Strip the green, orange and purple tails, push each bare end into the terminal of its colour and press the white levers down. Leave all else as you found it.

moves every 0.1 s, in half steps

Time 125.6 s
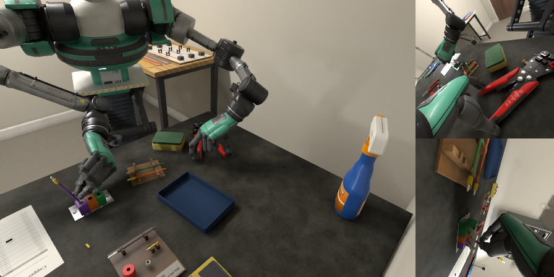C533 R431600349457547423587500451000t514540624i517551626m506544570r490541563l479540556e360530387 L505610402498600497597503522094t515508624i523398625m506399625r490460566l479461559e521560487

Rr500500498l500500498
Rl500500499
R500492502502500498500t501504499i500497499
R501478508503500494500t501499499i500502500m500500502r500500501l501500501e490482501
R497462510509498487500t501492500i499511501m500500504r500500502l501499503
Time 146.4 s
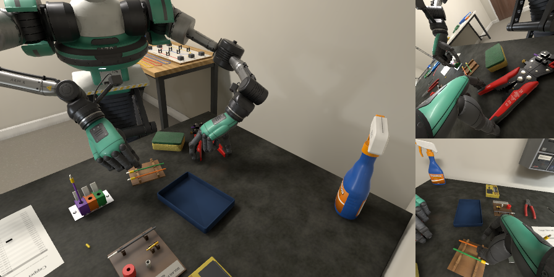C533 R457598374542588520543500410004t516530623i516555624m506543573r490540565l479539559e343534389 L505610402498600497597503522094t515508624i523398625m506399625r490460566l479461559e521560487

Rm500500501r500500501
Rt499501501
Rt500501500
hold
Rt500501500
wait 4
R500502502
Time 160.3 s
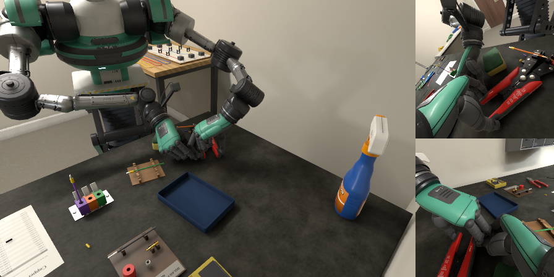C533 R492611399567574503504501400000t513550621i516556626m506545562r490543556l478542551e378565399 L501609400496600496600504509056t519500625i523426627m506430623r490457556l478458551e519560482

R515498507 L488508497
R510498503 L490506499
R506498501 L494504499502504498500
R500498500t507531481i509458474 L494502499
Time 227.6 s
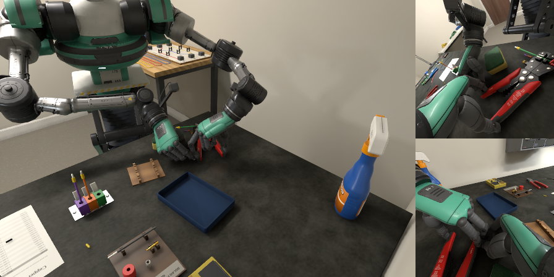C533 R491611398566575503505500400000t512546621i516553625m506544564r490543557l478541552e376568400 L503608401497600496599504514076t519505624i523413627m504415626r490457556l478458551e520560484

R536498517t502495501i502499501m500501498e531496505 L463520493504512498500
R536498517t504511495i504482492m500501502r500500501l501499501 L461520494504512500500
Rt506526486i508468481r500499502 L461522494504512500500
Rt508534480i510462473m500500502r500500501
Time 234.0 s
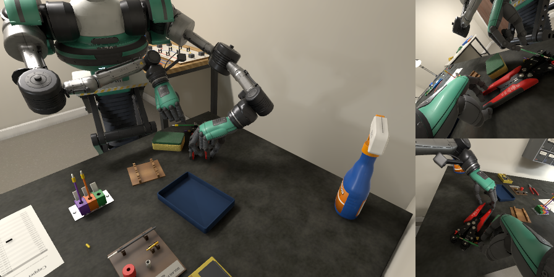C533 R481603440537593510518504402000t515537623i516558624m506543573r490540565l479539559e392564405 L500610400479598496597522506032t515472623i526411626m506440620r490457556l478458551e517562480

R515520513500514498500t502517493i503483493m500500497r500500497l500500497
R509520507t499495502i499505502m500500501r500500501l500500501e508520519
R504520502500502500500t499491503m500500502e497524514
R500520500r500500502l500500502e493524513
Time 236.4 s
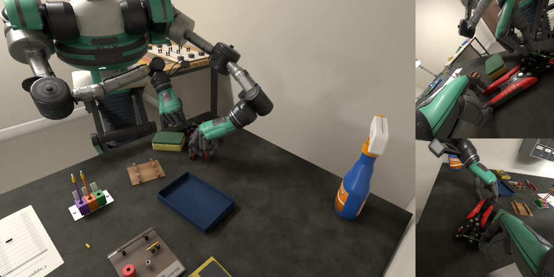C533 R482609441537592508514503401000t515539624i516553626m506544568r490540560l479539555e393571411 L500610400479598496598521506032t516472623i525411626m506440620r490457556l478458551e517562480

hold
hold
Rr500501499l500501499 L500512500501498494500t509473490i496532495m500497501r500500499
L498512500501496492500t506482495i496523498
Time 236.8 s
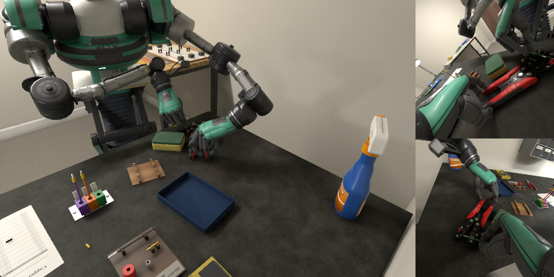C533 R482609441537592508514503401000t515539624i516553626m506544565r490541559l478540553e393571411 L500610401479598496598521506033t517472623i525410626m506439620r490457556l478458551e517562480

L498510502501494490500t502494499i499508500m500499500r500499500
Lt500500499i500499500m500501499r500500501
L500512502501496494500t500500499m500500499
L500504500500496496500t499505501i501495500m500501500
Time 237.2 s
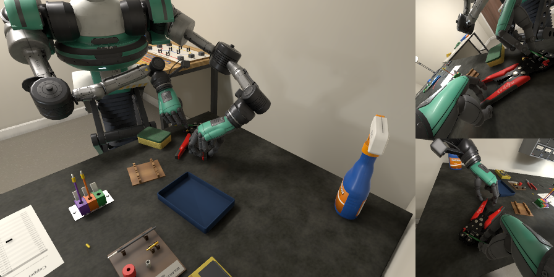C533 R482609441537592508514503401000t516537624i516552626m506544565r490541558l478541553e393571411 L500610401484599497598516509031t518469622i524410626m506438620r490457557l478458551e518562482

L500502502500496496500i500498500m500499501
L500502502500496496500t498510502i500495500m500495501
Lt498523501i500491500m500484503r500500503l500501501
L500502502500496498500t498521501i500498500m500489503l501503503
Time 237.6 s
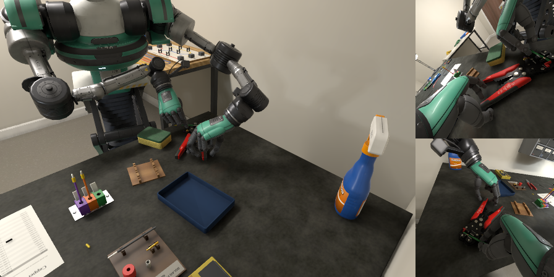C533 R482609441537592508514503401000t516537624i516552626m506544565r490541558l478541553e393571411 L500610401486599496598514511049t516479623i524403626m506427623r490457558l478459552e518562483

L502504502500496498500t498526500i499496500m500487503r500502506l501502505
L502504502502496498500t498521500i499497500m500491502r500501504l500501503
L502506502502498498500t498522499i500494500m500489501r500500502l500500502
L502506502502498498500t499519498i500495499m500490500r500500502l500500502
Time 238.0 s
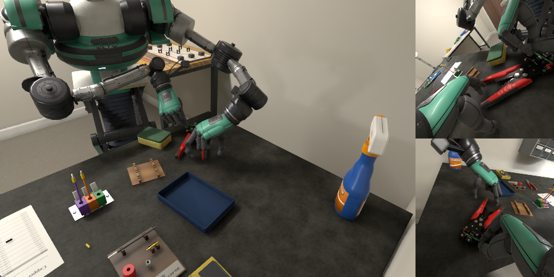C533 R482609441537592508514503401000t516537624i516552626m506544565r490541558l478541553e393571411 L500609401488599496598512513077t514499624i524399626m506416625r490458563l478461556e519561484

L504506504500496498500i500498500m500493500
L504504504t501502500i500503500m500494500r500501503l501500503
L506502503500496498500t501492501i500506500m500496500r500501502
Rt499507498r500501500 L506500503t502493502i500506500m500495500
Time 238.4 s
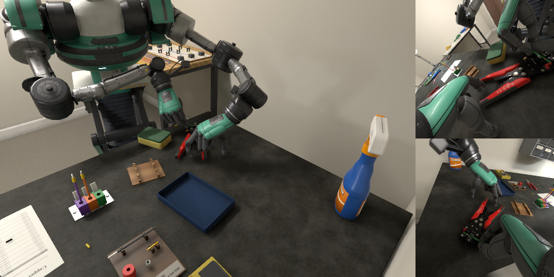C533 R482609441537592508514503401000t516537624i516552626m506544565r490541558l478541553e393571411 L501610402491600496598510516087t513506623i524402625m506407625r490459566l479461559e520561485

L504500504502496500500t502494502l500500501
L504500502500498500500t502496501
L502500502500498500500t503496501m500499500
hold
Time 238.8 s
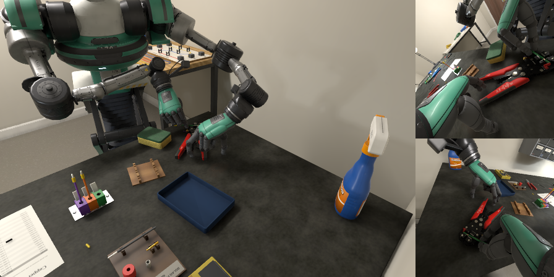C533 R482609441537592508514503401000t515537624i516552626m506544565r490542558l478541553e393571411 L502610402491600496598509517084t514502624i524404625m506404625r490460566l479461560e520561486

hold
L500502500500500500500
hold
hold
Lt501499500
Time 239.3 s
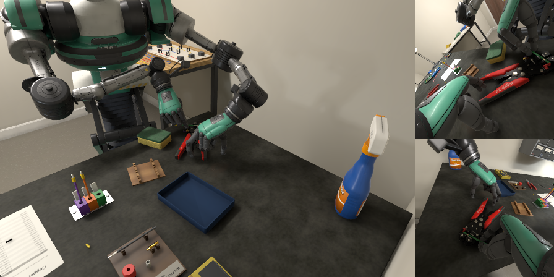C533 R482609441537592508514503401000t515537624i516552626m506544565r490542558l478541553e393571411 L502610402492600497598509518083t515502625i524404625m506404625r490460566l479461560e520561486

hold
Lt501500500
hold
R496496500501500506500
R492492501501500510500
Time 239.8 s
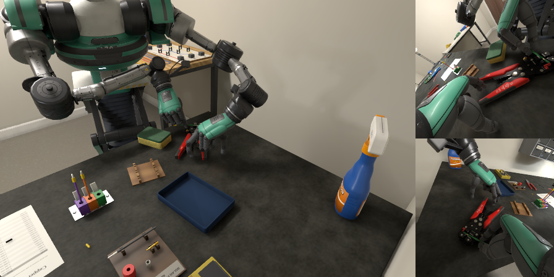C533 R481608441535593508514504401000t515537624i516552626m506544565r490542558l478541553e393571411 L502610402492600497598509518083t516502625i524404625m506404625r490460566l479461560e520561486

R492490501501500514500
R494488499500500516500 Lt500501500
R500482500500500522500
R504474500500500526500e539474510
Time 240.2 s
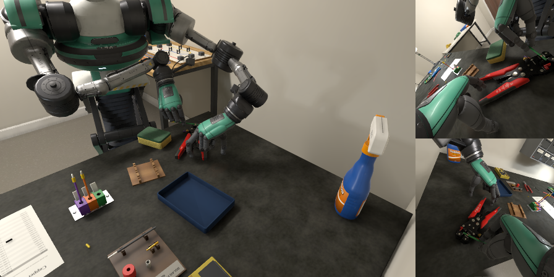C533 R480605441523597509513506401000t515537624i516552626m506544565r490542558l478541553e397569412 L502610402492600497598509518083t515502625i524404625m506404625r490460566l479461560e520561486

R508466501501500528500e547458508
R510462499500500526500e547448506
R512466499500500522500e541452506
R508476499500500516500e529464505
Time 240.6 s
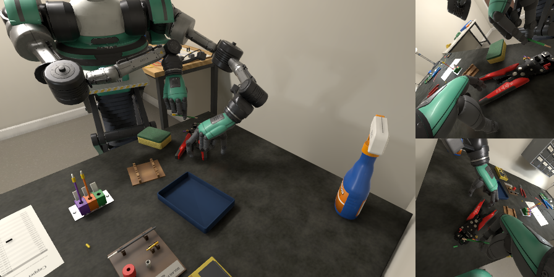C533 R481599441506599509512508401000t514538624i516552626m506544565r490542558l478541553e405560414 L502610402492600497598509518083t515502625i524404625m506404625r490460566l479461560e520561486

R504488502
R502494500 Lt500501500
Rt502507499
hold
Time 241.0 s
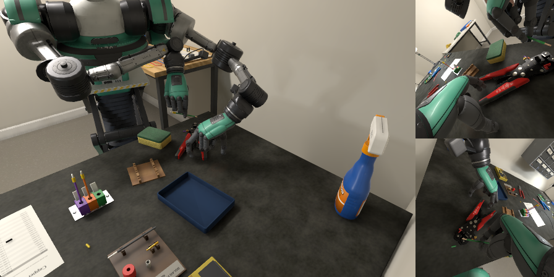C533 R481598441504600509511508401000t514538624i516552626m506544565r490542558l478541553e407558414 L502610402492600497598509518084t515503625i524404625m506404625r490460566l479461560e520561486

R500500500
hold
R498496496498498502500
R490484479495494507500e500464480 Lt499501499
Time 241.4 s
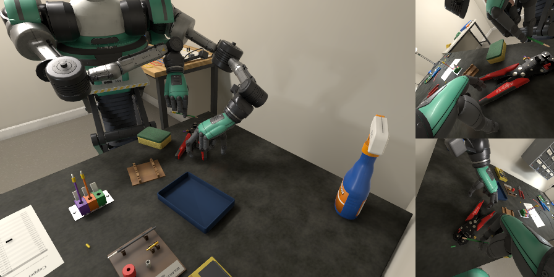C533 R481597441503600508512507401000t514538625i516552626m506544565r490542558l478541553e407558414 L502610402492600497598509518084t515502625i524404625m506404625r490460566l479461560e520561486

R480468460489490511500e496430460
R472452438484484518500e489400451
R465446425480478522500e479404454
R460448417476476524500e468422459
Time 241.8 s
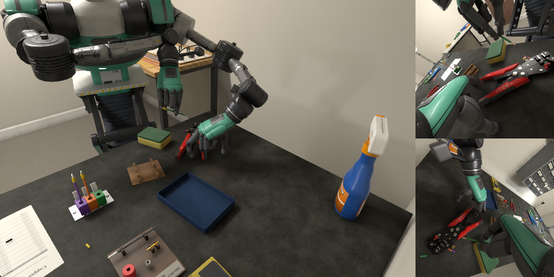C533 R475588427491599495524497403000t514538625i516552626m506544565r490542558l478541553e405541405 L502610402492600497598509518084t515503624i524404625m506404625r490460566l479461560e520561486

R456458414476476526500 L500500500
R455466410474474527500
R455474408474474527500e451466467 Lt500501501
R453480406472474527500e447466469
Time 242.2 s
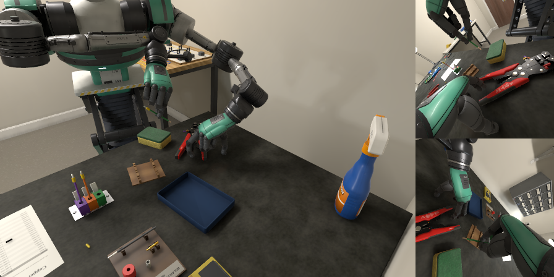C533 R465581408475594475543487410000t514538625i516552626m506544565r490542558l478541553e396531398 L502610402492600497598509518085t515503624i524404625m506404625r490460566l479461560e520561486

R453486406473474529500e445464471
R453492404473472529500e443460475
R451498406473472529500e444464479 Lt500499500
R451502406472474527500e440466482
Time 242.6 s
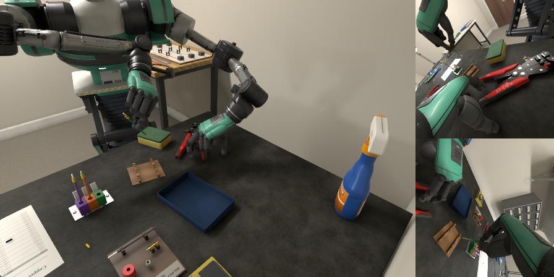C533 R455579388465580451562481424000t514538625i516552626m506544565r490542558l478541553e384524392 L502610402492600497598509518085t515504625i524404625m506404625r490460566l479461560e520561486

R451510406472474527500e440474484
R451520406474474527500e445482487
R451532408474474527500e447486489
R454538414476474524500e453492492 Lt501499499
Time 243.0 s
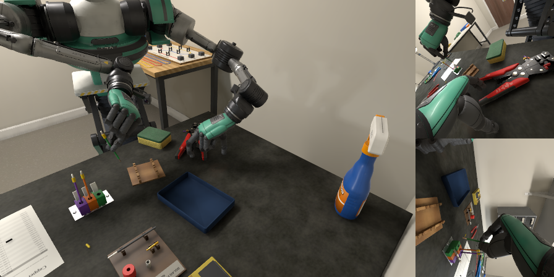C533 R445583368462562432578482440000t514538625i516552626m506544565r490542558l478541553e373519389 L502610402492600497598509518085t515504625i524404625m506404625r490460566l479461560e520561486

R459540426478478522500e461498494
R468536443483484516500t502507498i501494498e478506496
R478524462489488511500 Lt500498500
R490510481
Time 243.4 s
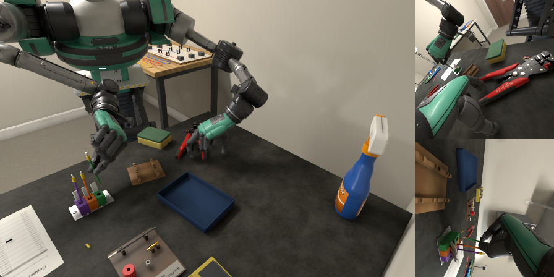C533 R439589356464551421586485451000t515538625i516553626m506544565r490542558l478541553e367520388 L502610402492600497598509518084t515503624i524404625m506404625r490460566l479461560e520561486

R497502494 Lt500498501
hold
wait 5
R502498502
hold
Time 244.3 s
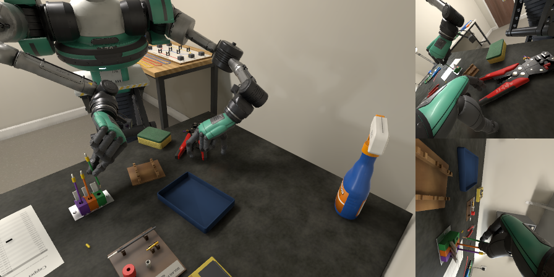C533 R439589356464551421586485451000t515538625i516553626m506544565r490542558l478541553e367520388 L502610402492600497598509518083t515502624i524404625m506404625r490460566l479461560e520561486

Lt500500501
hold
hold
R498506498494500505500 Lt500500499
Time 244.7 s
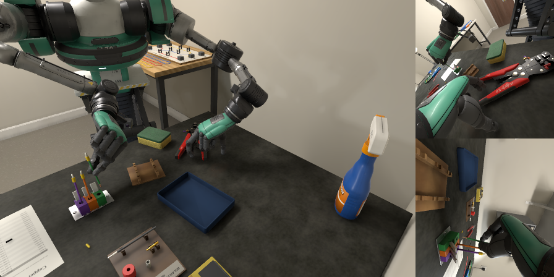C533 R439589356464551421586485451000t515538625i516553626m506544565r490542558l478541553e367520388 L502610402492600497598509518083t515502625i524404625m506404625r490460566l479461560e520561486

R498512496491500509500e510518499
R498516496491502511500t502508497e512526499 Lt500501499
R498514498495502509500e504526498
R500512498496500504500
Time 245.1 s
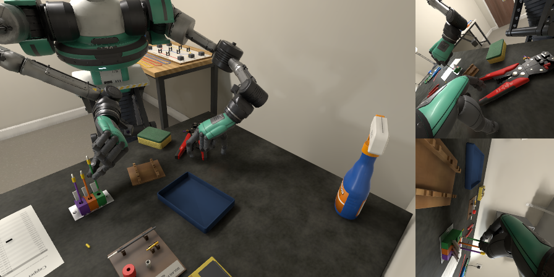C533 R439592356461544419586488451000t515539624i516553626m506544565r490542558l478541553e369524388 L502610402492600497598509518084t515502624i524404625m506404625r490460566l479461560e520561486

R500512500
R500512500
R500510500
R500508500
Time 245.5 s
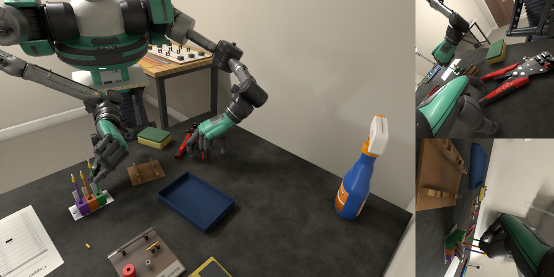C533 R438594356461543419587488452000t515539624i516553626m506544565r490542558l478541553e369526388 L502610402492600497598509518084t515503624i524404625m506404625r490460566l479461560e520561486

R500506500
hold
hold
hold
hold
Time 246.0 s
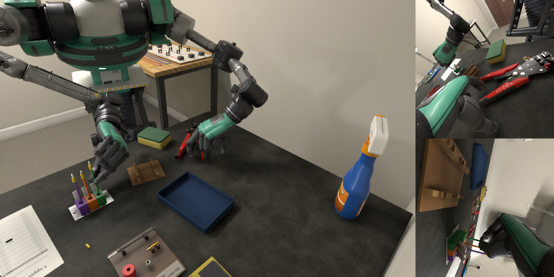C533 R438595355461543419587488452000t515539624i516553626m506544565r490542558l478541553e369526388 L502610402492600497598509518084t515503624i524404625m506404625r490460566l479461560e520561486

R498498500
hold
R498500500
R498502500
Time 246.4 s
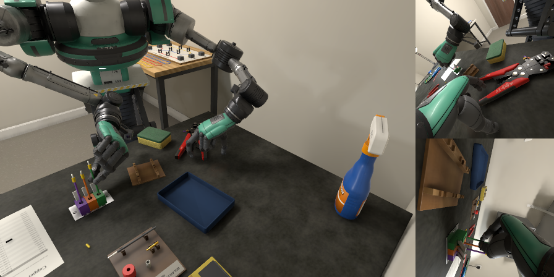C533 R438595356461543419587488452000t515539624i516553626m506544565r490542558l478541553e369526388 L502610402492600497598509518084t515503624i524404625m506404625r490460566l479461560e520561486

hold
R500502500
R500504500t501506498
hold
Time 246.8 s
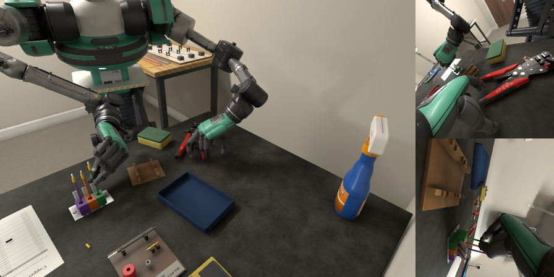C533 R438595355461543419587488452000t515539624i516553626m506544565r490542558l478541553e369527388 L502610402492600497598509518084t515503624i524404625m506404625r490460566l479461560e520561486

hold
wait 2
R500502500
hold
R500504502
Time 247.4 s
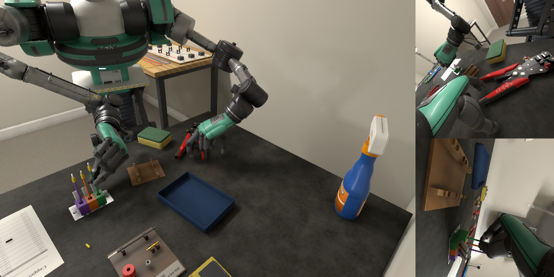C533 R438596355461543419587488452000t515539624i516553626m506544565r490542558l478541553e369527388 L502610402492600497598509518084t515503624i524404625m506404625r490460566l479461560e520561486

hold
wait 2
R500498500
R500494500
R500490500
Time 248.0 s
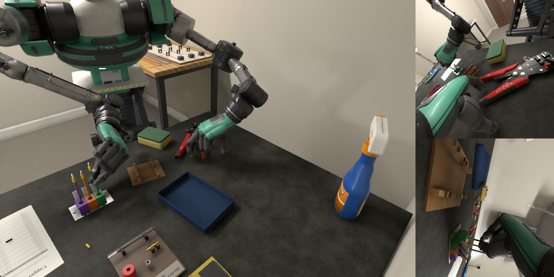C533 R438596356461543419587488452000t515539624i516553626m506544565r490542558l478541553e369527388 L502610402492600497598509518084t515503624i524404625m506404625r490460566l479461560e520561486

R500488500
R500486500
R500484498 Lt499501501
R500488498
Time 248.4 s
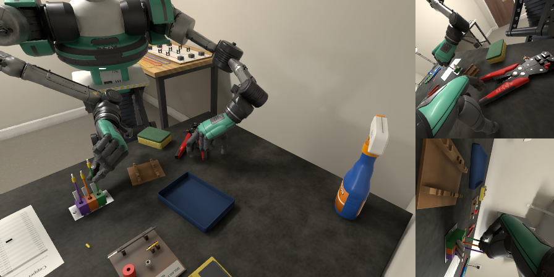C533 R438593356461543419587488452000t515539624i516553626m506544565r490542558l478541553e368526388 L502610402492600497598509518084t515503625i524404625m506404625r490460566l479461560e520561486

hold
hold
Lt500500499
hold
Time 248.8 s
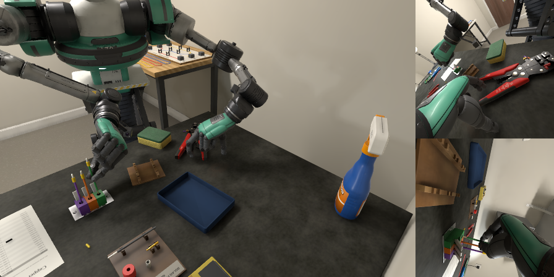C533 R438593355461543419587488452000t515539624i516553626m506544565r490542558l478541553e368525388 L502610402492600497598509518084t515503625i524404625m506404625r490460566l479461560e520561486

hold
R500504502 Lt500499499
R500508502
R500510500
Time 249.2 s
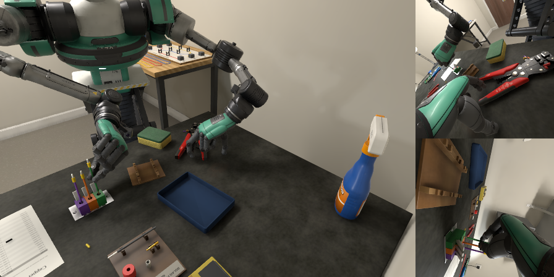C533 R438594356461543419587488452000t515539624i516553626m506544565r490542558l478541553e368526388 L502610402492600497598509518085t515504624i524404625m506404625r490460566l479461560e520561486

R500508500
R500506500
R500504500 Lt501499501
hold
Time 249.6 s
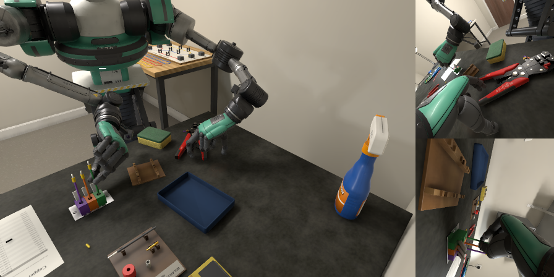C533 R438595356461543419587488452000t515539624i516553626m506544565r490542558l478541553e369527388 L502610402492600497598509518084t515503624i524404625m506404625r490460566l479461560e520561486

R500502500
hold
Lt501498500
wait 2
R500490500e504488502
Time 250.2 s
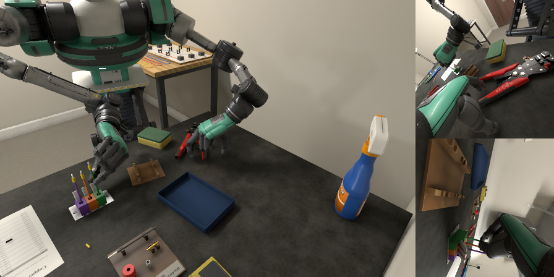C533 R438595356461543419587488452000t515539624i516553626m506544565r490542558l478541553e369527388 L502610402492600497598509518084t515503624i524404625m506404625r490460566l479461560e520561486

R500478500
R500468500
R498464500 Lt500499501
R498462500
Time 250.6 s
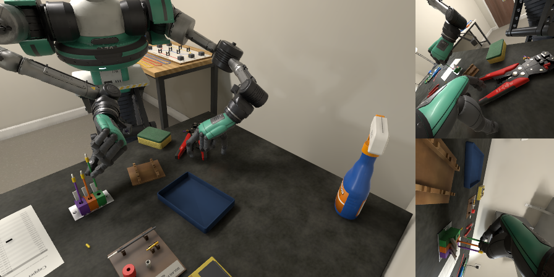C533 R438589356461543419587488452000t515539624i516553626m506544565r490542558l478541553e367523388 L502610402492600497598509518084t515503625i524404625m506404625r490460566l479461560e520561486

R500464500
R502478500
R500494500
R500514500
